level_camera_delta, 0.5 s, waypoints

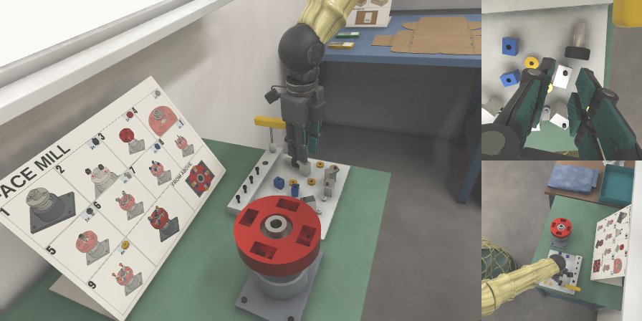R 86 435 586, 0 100 0, 74 0 67, 26. Base. Camera 522, -8 61 79, 99 14 0

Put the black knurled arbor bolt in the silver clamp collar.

R512535488500500500500 B500500500
